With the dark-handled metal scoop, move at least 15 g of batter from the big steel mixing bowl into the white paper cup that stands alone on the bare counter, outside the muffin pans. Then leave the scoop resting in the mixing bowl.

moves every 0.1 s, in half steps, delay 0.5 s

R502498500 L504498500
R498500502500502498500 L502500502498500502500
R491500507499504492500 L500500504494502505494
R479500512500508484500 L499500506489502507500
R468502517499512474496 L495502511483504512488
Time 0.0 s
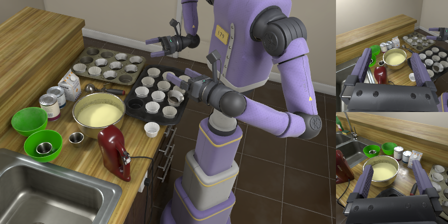C544 R494680522405507469468487594068e534629564 L518636427428507570569526568068e606650397

R456504525498516466500 L494502515480506516500
R449504530498520462493 L492502517476506519495
R447504532498522460500 L492504519472506519500
R447504532500522458500 L492504519472506521500
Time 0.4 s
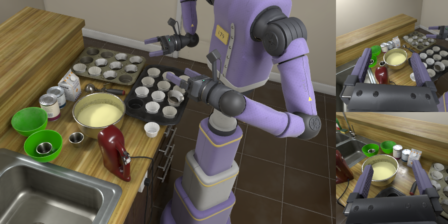C544 R491680523405514472470489595068e531626564 L518637428429508570568531566066e605651396

R447504532499524456500 L494502517472508521500
R449502532499524456496 L494502517472508519500
R451500531500522458500 L494502517472508519500
R451500531500522458497 L494502517474508521500
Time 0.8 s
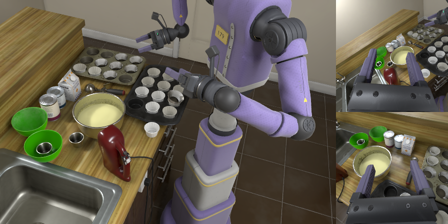C544 R481682528408536483480496598061e523617562 L516637431431511571566549557051e602652396

R455498529498522460500 L494502517476508519500
R462498524498520466500 L494500515478506516500
R472498517499514474500 L497500508483504514500
R483496510498508482500 L500500504489504509500
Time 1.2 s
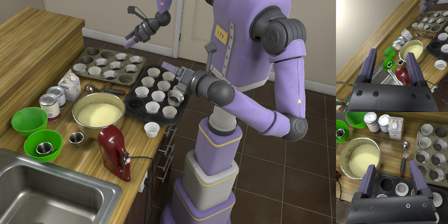C544 R467683536426568499499501600057e514599555 L512638436433517572559572538051e596652396

R494496505499506492500 L504500502
hold
hold
hold
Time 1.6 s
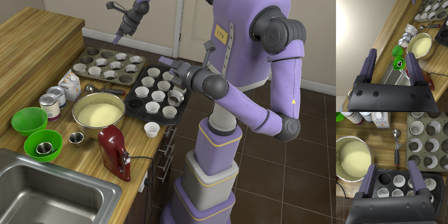C544 R457684542447585507513500599054e506592545 L510639439434521572550584522051e592653396

R502498500
hold
hold
L506498497
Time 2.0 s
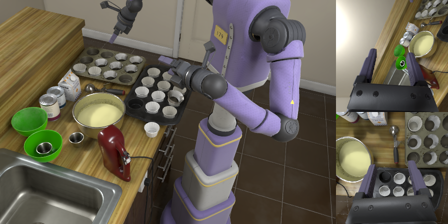C544 R456683542451587507516500599054e504591542 L510639439434521572549585519051e592653396

hold
L506498499
L506498499
hold
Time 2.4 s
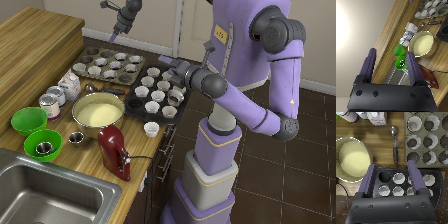C544 R456683542451587508516500599054e504592541 L510639439434521572549585520051e592653396

L504500498
R504502500 L504506498
R504512500e493514491 L504514500e496512498
R504522500e495524488 L504522500e493524495
R504530498e497532492 L504530498e493532495
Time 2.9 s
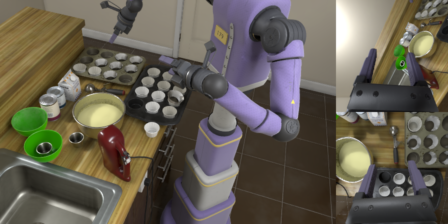C544 R456683542451587508516500599054e504592542 L510639439434521572549585520051e592653396

R504538498e496540496 L504538500e498536496
R506546499e496548498 L504548500e500538498
R504548502e496550498 L504550500e500540500
R504540500500500500500e496544496 L506542499e498540498
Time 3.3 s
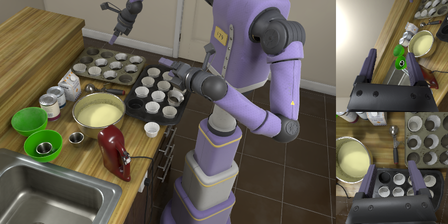C544 R456687542451587508516500599054e503595541 L510642439434522572549585520051e592655395

R504538500e495542494 L506540499e496540498
R504540500e496542496 L504540498e496540498
R504536498e498540496 L504538498e494538499
R504536500e498540496 L504538500e496538498
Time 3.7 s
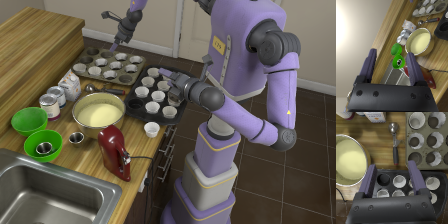C544 R456697542451587508516500599054e503605541 L510653439434521572549585520051e593664395

R504540500e496542496 L504540500e496538498
R504538500e496542496 L504538500e496538498
R504534500e498538496 L504536500e494538499
R504536500e498540496 L504538500e496538498
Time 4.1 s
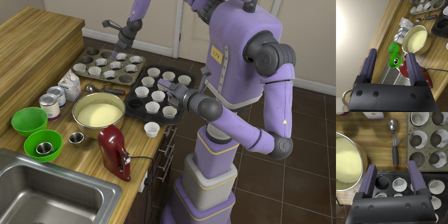C544 R456705542451587508516500599054e503612541 L510661439434521572549585520051e593670395

R502536498e496540496 L504538498e496538498
R502534498e498538496 L504536498e496538496
R504538500e498540496 L504540500e496540498
R504540500e496542496 L504542500e496540498
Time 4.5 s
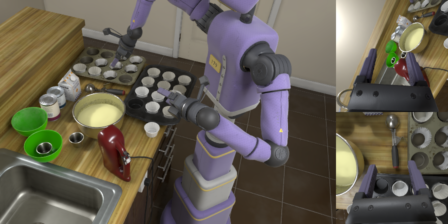C544 R456714542451587508516500599054e503621541 L510669439434521572549585520051e593679394

R504538500e496540496 L504538500e496538498
R504534500e498538496 L504536498e496538498
R504534500e498538496 L504536498e496538496
R504538500e496540496 L504538500e496540496
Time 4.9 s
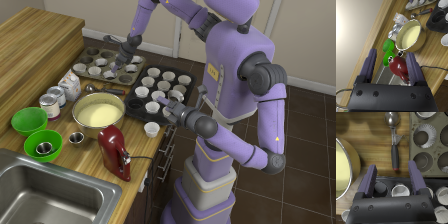C544 R456724542451587508516500599054e503632541 L510680439434521572549585520051e593689393

R504540500e496542496 L504540500e496540498
R504538500e496540496 L504540500e496538496
R502530500e498534496 L504534500e493536495
R502522500e500526496 L504524500e491532493
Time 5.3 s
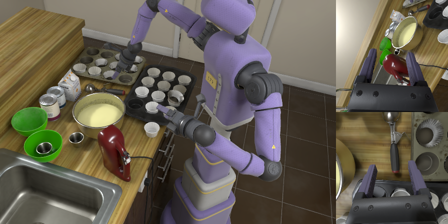C544 R456733542451587508516500599054e503640541 L510688439434521572549585520051e593698393

R504514500e500518496 L504514500e491520495
R504504500e498508496
hold
hold
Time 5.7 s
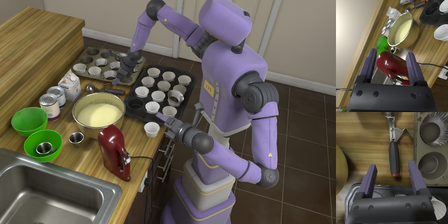C544 R456741542451587508516500599054e502649541 L510697439434522572549585520051e593706392

hold
hold
Re503504508
Re510508519
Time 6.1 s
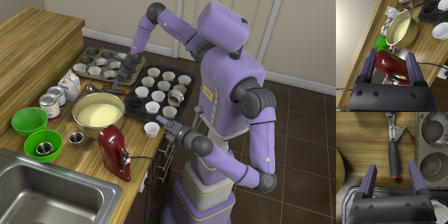C544 R456743542451587508516500599054e503651541 L511699439434521572549585519051e593709391

Re512512523
Re515514525
Re517516526
Re521520530
Re526524533
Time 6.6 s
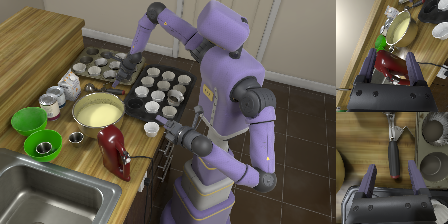C544 R456743542451587508516500599054e504652543 L511699439434521572549585520051e593709391

Re528534535
Re530536533
Re529538529
Re525538524
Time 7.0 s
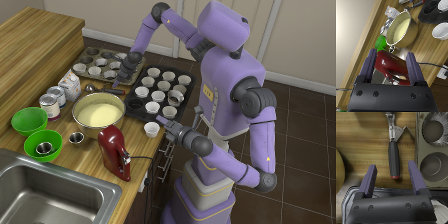C544 R456743542451587508516500599054e507654548 L511699439434521572549585520051e593709391

Re516530514
hold
R504498500500500500500
hold
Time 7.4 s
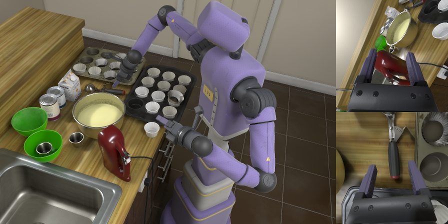C544 R456743542451587508516500599054e515662557 L511699439434521572549585520051e593709391

hold
R500514500 L502498502496502502500
R496530502500502500494 L500500504491504507500
R488546505500504500500 L495502509485504512500
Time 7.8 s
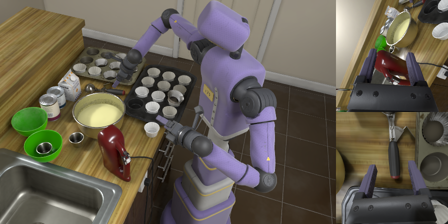C544 R456743542451587507516500599054e517665559 L511699439434521572549585520051e593709391

R485556506502504502500 L493502513480506516500
R486550503502504502500 L492500515476510519500
R490538503 L492500517472510521500
R492524501 L492502517470510523500
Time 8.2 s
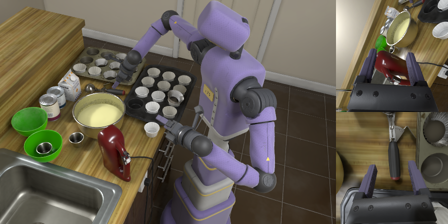C544 R455746542451587508516500599054e517667559 L510699440435522572548586517051e592709391

R496514498500500500460 L492502519470512523500
R500506500500500500460 L490502517470512523500
R502500500500500502460 L490502517470512523500
L492500517470512523500
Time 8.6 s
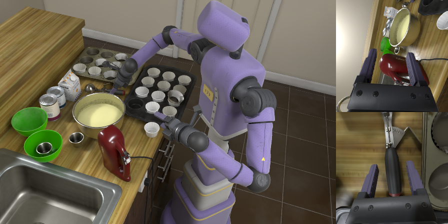C544 R452757544451587509519500598048e519685558 L508699443436526572537593500051e588709391

L492500517470512523500
L492500517470512523500
L492500517470510523500
R504494496500500500460 L492498517470510521500
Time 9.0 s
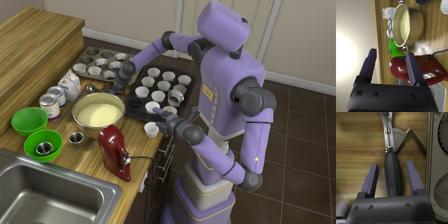C544 R450760544451587510519500598048e519690556 L504700448437532571517594472051e580710392

R501490492500500500469 L492498517470512521500
R501476488 L492498515470512523500
R502460484 L494498515470512523500
R505440485496502498500 L494498515470512523500
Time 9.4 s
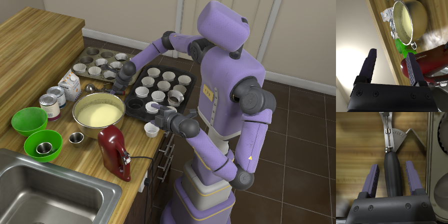C544 R450760544451587510519500598031e519690556 L502701452437538568497586450051e574709393

R505422487492502499500 L494498515470512523500
R509408487488502497500 L492498515470512523500
R511400487483504496500 L492498515470512521500
R513396487481504496500e504400498 L494498515470512521500
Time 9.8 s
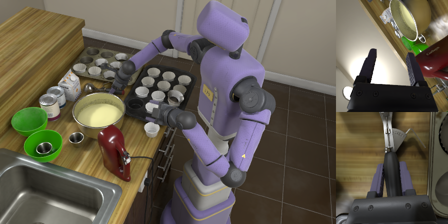C544 R450756541451587510519500598025e518687557 L499701456436543564478570432051e568707394

R512396485481504496500e514414495 L493498513470512523500
R514408478479506494500 L494496515470512523500
R515424470475506493500 L494496515470512521500
R515446456471506493500 L492498515470512521500
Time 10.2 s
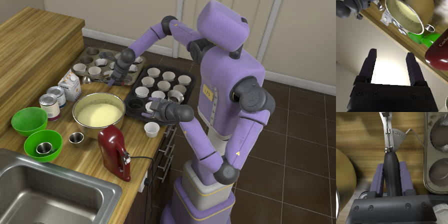C544 R451737538454589503521508597025e517667559 L496700459435546560461547421051e562705395

R516470442469506493500 L491498513470512523500
R517484434469508493500 L493496513470512523500
R519490430467508493500 L493494513470510521500
R521492427465508492500 L494494515470510521500
